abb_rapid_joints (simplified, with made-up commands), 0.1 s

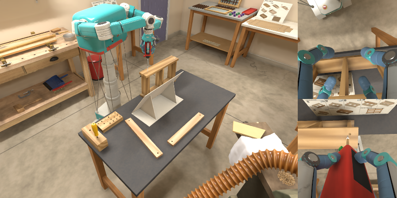R joints 95 39 -72 76 -79 96 29, 514 -123 434, -2 1 -100, -88 -48 1, 35, tips 0 -22 122, 23 0 122, 0 26 122, -26 0 122. L joints 64 38 -60 113 76 -99 15, 380 116 280, -1 -1 -100, -38 92 -1, 56, tips 0 35 123, 34 0 123, 0 -35 123, -35 0 123. Torso joints 593. Base. Camera 1122 -1200 1033, -37 67 -65, 87 49 1
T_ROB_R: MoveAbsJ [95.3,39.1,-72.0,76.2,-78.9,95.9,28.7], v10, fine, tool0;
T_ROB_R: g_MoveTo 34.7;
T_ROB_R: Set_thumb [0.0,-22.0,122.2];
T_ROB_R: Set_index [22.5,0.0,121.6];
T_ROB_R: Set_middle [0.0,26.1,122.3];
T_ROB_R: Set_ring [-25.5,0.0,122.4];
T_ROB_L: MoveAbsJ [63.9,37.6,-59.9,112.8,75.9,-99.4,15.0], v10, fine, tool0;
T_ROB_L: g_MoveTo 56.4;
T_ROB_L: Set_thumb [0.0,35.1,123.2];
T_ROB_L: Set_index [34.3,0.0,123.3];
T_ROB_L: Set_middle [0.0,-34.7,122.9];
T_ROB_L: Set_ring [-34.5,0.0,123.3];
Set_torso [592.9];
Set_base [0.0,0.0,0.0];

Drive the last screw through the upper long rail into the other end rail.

T_ROB_R: MoveAbsJ [95.3,39.2,-72.0,76.3,-78.9,96.0,28.7], v10, fine, tool0;
T_ROB_R: g_MoveTo 20.1;
T_ROB_R: Set_thumb [0.0,11.6,98.7];
T_ROB_R: Set_index [-19.5,0.5,86.5];
T_ROB_R: Set_middle [0.0,-18.9,84.3];
T_ROB_R: Set_ring [19.5,0.0,86.3];
T_ROB_L: MoveAbsJ [63.8,37.7,-59.9,112.9,75.8,-99.4,15.0], v10, fine, tool0;
T_ROB_L: g_MoveTo 56.6;
T_ROB_L: Set_thumb [0.0,35.2,122.7];
T_ROB_L: Set_index [34.7,0.0,123.4];
T_ROB_L: Set_middle [0.0,-34.9,123.2];
T_ROB_L: Set_ring [-34.9,0.0,123.4];
